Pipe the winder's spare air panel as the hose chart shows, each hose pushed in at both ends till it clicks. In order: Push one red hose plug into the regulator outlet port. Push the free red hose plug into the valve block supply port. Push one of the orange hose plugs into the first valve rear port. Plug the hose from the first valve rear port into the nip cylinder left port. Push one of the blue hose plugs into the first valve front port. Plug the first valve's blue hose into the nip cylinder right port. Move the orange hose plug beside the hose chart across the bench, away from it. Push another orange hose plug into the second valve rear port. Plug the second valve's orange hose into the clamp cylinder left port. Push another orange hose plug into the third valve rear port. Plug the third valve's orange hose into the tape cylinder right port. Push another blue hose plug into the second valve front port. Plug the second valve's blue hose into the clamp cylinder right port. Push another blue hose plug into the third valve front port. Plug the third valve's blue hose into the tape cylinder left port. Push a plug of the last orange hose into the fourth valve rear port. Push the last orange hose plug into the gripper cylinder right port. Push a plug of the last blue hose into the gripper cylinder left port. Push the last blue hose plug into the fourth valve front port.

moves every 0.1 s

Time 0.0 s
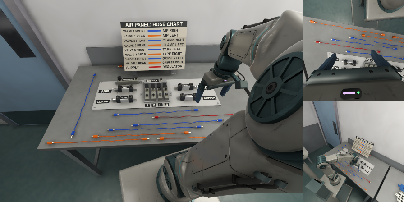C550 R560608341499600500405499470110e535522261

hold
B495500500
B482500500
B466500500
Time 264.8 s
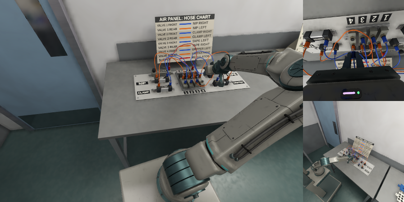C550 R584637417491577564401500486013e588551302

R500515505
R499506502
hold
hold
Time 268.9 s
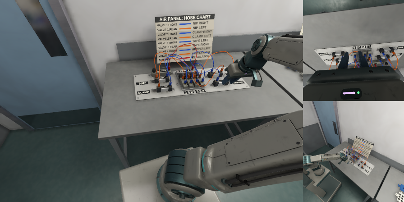C550 R591612369495594534401500486030e571533268

Re501501494
hold
R500500500
hold
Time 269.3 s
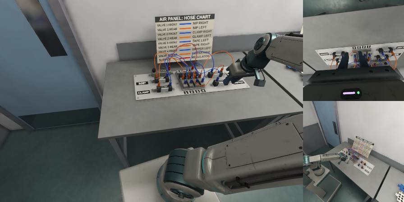C550 R591611368495594534401500486030e572533266

hold
hold
hold
hold
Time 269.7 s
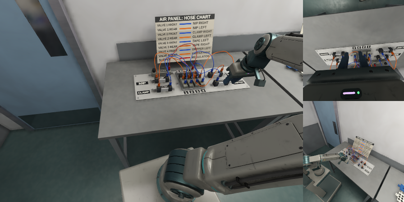C550 R591611368495594534401500486030e572533266

hold
hold
hold
hold
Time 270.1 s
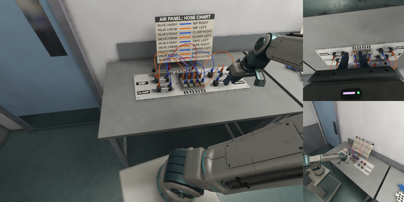C550 R591611368495594534401500486030e572533266

done
